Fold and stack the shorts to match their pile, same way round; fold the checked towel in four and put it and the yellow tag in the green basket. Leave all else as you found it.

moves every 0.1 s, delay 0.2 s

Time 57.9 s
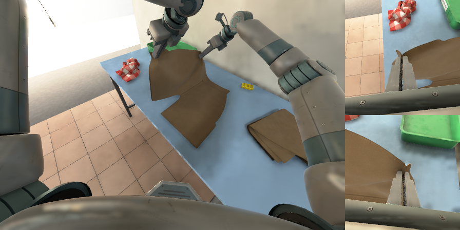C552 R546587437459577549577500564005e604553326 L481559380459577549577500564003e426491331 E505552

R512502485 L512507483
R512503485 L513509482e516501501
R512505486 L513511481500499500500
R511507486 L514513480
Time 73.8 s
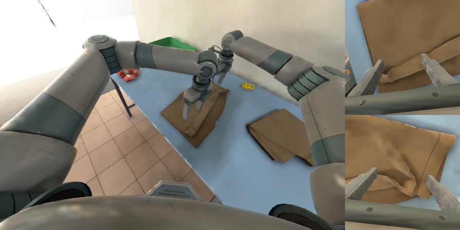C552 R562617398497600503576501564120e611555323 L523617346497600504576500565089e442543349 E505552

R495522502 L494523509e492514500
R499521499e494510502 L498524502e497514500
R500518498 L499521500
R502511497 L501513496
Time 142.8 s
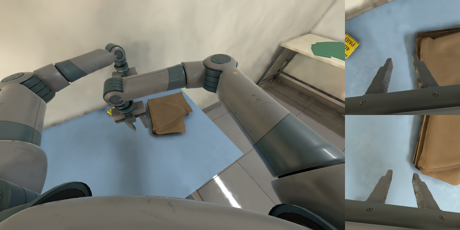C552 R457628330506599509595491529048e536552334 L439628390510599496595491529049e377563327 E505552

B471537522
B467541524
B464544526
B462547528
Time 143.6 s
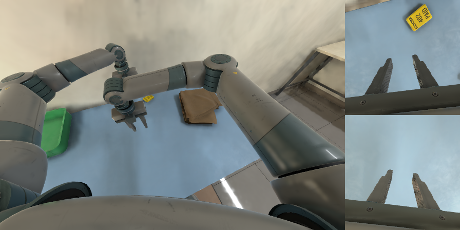C552 R457628330506599510595491529048e537552335 L439628390511599496595491529049e377563327 E505552

B453557535
B452558535
B452558535
B451559535
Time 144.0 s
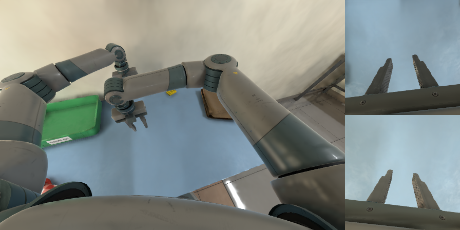C552 R458628330506599509595491529048e537552335 L439628390511599496595491529049e377563327 E505552

B452559535
B452559535
B453557535
B453556534
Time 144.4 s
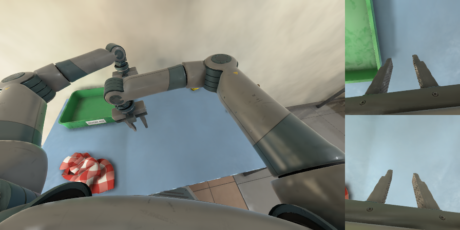C552 R458628330506599510595491529048e532552333 L440628390511599496595491529049e373563324 E505552

B455555533
B456553532
B458551531
B461548529
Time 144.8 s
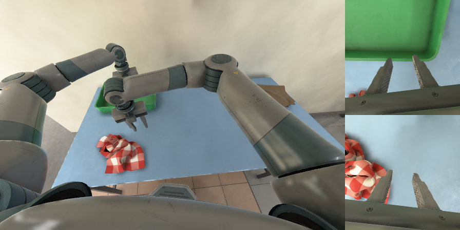C552 R458628330506599510595491529048e533552333 L440628390511599496595491529049e373563324 E505552

B464546527
B466542525
B468539523
B471535521
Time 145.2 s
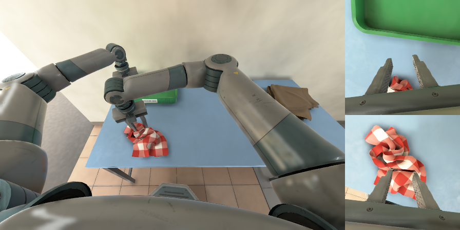C552 R458628330507599510595491529048e538552335 L440628390511599496595491529049e378563328 E505552

B475532519
B479528516
B482523514
B485518511
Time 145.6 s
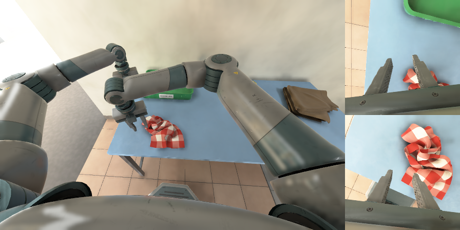C552 R458628330507599510595491529048e538552335 L440628390511599496595491529049e378563328 E505552

B489514508
B493509505
B497504503
hold
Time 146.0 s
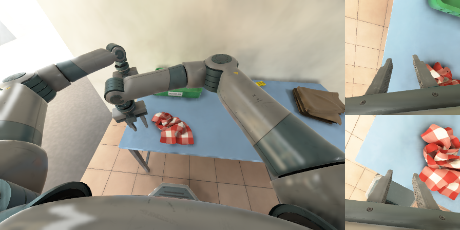C552 R458628330507599510595491529048e537552335 L440628390511599496595491529049e377563328 E505552

hold
hold
hold
R510499497500501500500 L503498492501501500500
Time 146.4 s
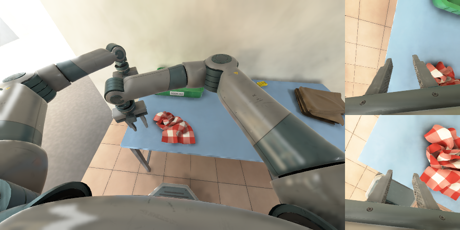C552 R458628330506599510595491529048e537552335 L440628390511599496595491529049e378563328 E505552

R521499497500502501500 L508499487501502501500
R533499497500503501500 L513499481502503501500
R540499497500503501500 L517499477502503502500
R545500496500504501500 L518499472502504502500
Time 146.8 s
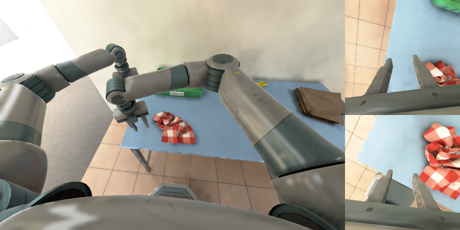C552 R461628330506599510596491528048e540552335 L441628389510599497596491528049e377563327 E505552

R549500495500504501500 L519500469502504502500
R552501495500505501500 L521501467503505502500
R555501495501505501497e553500499 L524501465503505502497
R557502494500506501500e557498497 L526501463503505502500
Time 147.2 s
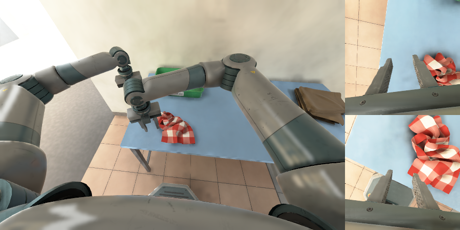C552 R474628329505599510597493524048e554553337 L446628380508600499597493523049e375563326 E505552

R557502494500506501500e557499494 L527502462503506502500e506503504
R556503494500507501500 L527503461503506502500
R553502495500507501500 L528502462503506502500
R551505494500507502500 L529504461503506502500
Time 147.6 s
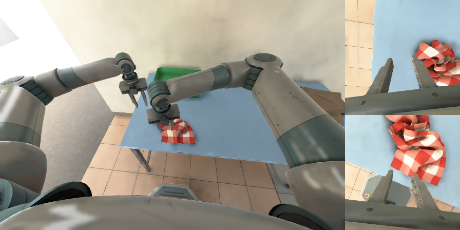C552 R493628327504599510598495517045e573552336 L454629368505600503598494517046e375564326 E505552

R549505495500506502497 L529505462503507502497
R546506495500506502500 L529505463504507502500
R542506495501506501500 L529505464504507502500
R537507495502507501500 L529507465504506502500
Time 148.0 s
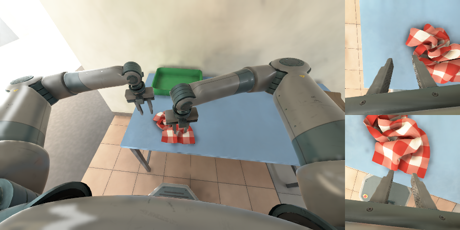C552 R511630326502599510600497509042e593554332 L463631355503600507599496510046e379566329 E505552

R533509496503507501500 L528509467504506502500
R530514497503507500500 L527514469504506501500
R527518497504506500500e525511485 L526518472504506501500e527515511
R523522498504506500500e520513487 L524522475504506500497
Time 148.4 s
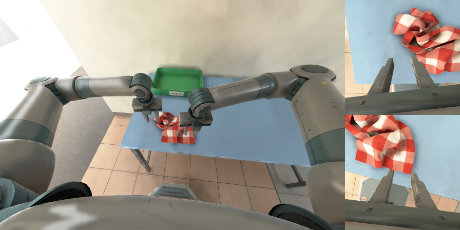C552 R524633325501599512600499502042e607556325 L473633344501599512600498502043e387570333 E505552

R520523498505506500500 L522523477504506500497
R516524498504505500500 L520524478504506500500
R513521499504504500497 L518522481503505500500
R510519499503504500500 L515519484503504500500
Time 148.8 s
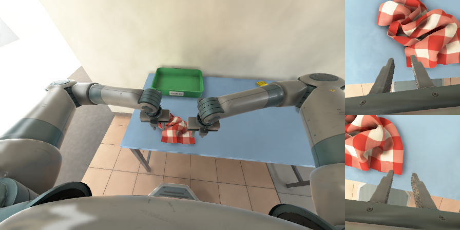C552 R532640324502599516600499494042e614561321 L481640335502599517600499494040e396576336 E505552

R508515499503503500500 L513515488502503500500
R505510499 L508509492
L504504496
hold
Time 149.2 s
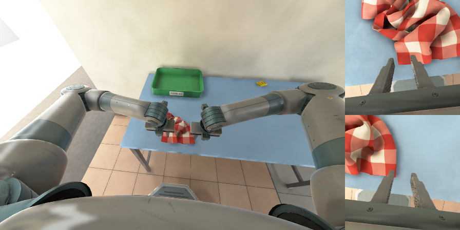C552 R536647324502598520599500490039e617567317 L486647330502598520599500490040e403583337 E505552

hold
hold
hold
hold
hold
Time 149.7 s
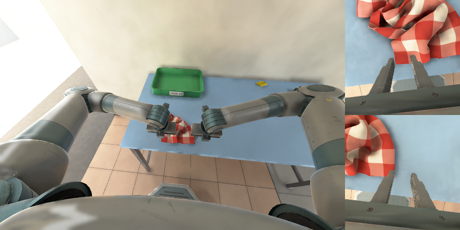C552 R537649324503598521599500489039e618568317 L488649328503598520599500488040e405584337 E505552

hold
R499499500 L498499499
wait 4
L501503499
L501506499501500500503
L502510499
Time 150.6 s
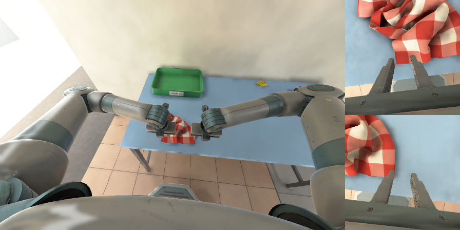C552 R537649324503598521599500489039e618568317 L487649328503598520599500488040e404584337 E505552

L502512499
L502515499500500500500
L502516499
L503515499
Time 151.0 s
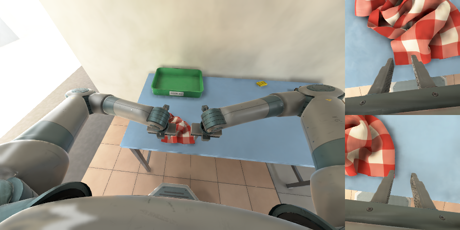C552 R537649324503598521599500489039e618568317 L488652328502598521599500489043e405586336 E505552

L503514498
L502512499
L502510499e502503499
L501506499
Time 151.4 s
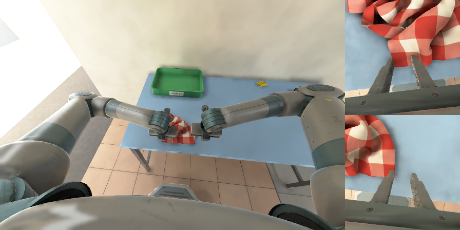C552 R537649324503598521599500489039e618568317 L489657328502598521599500489043e405589335 E505552

hold
L500502499500500500497
L499502499
L499502499500500500497
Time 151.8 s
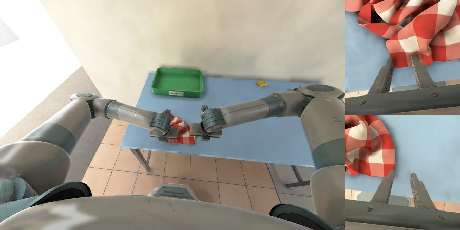C552 R537649324503598521599500489039e618568317 L489659328502598521599500489043e406590335 E505552

hold
L499502499500500500497
L498502499
hold
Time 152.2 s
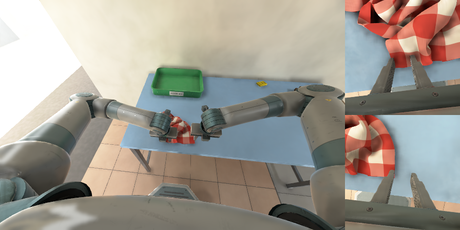C552 R537649324503598521599500489039e618568317 L489659328503598521599500489037e405590335 E505552

hold
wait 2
L498502499500500501495
hold
hold
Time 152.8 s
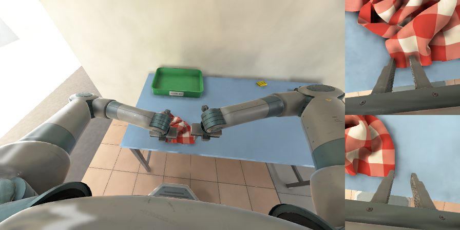C552 R537649324503598521599500489039e618568317 L489659328503598521599499488034e405590335 E505552

hold
L498502500500500500495
L497502500
hold
hold
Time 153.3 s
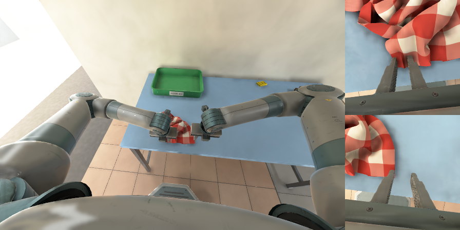C552 R537649324503598521599500489039e618568317 L489659328503598521599500488025e405590335 E505552

hold
L498502499500500501495
hold
L498502499
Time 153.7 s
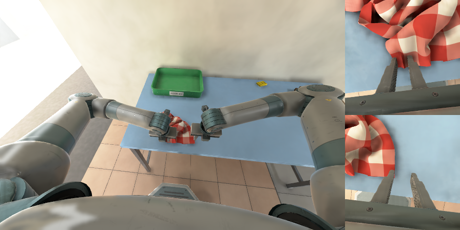C552 R537649324503598521599500489039e618568317 L488659328503598521599499488024e405590335 E505552

hold
L497502499500500500495
hold
hold
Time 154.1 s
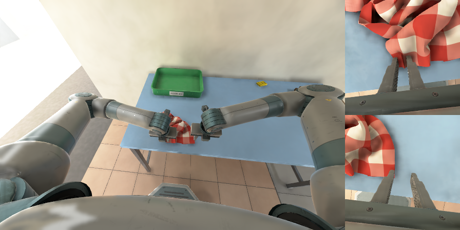C552 R537649324503598521599500489039e618568317 L488659328503598521599500488015e405590335 E505552

hold
L498502499500500501495
hold
L497502500500500501497
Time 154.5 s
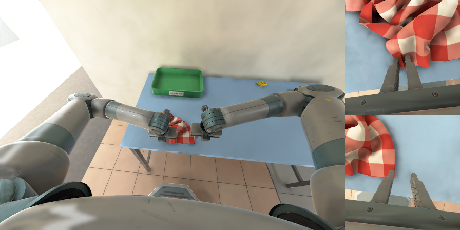C552 R537649324503598521599500489039e618568317 L488659328503598521599499488010e404590335 E505552

hold
L497502500500499500495
L497502499
L497502499
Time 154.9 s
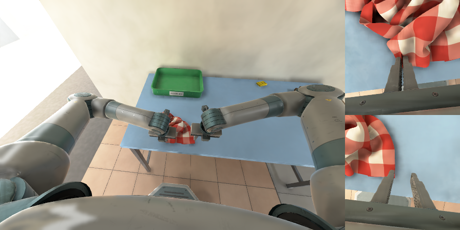C552 R537649324503598521599500489039e618568317 L488659329503598521599500488002e404590335 E505552

hold
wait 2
L499497499
L499492499499500501500
L500485499498500501500
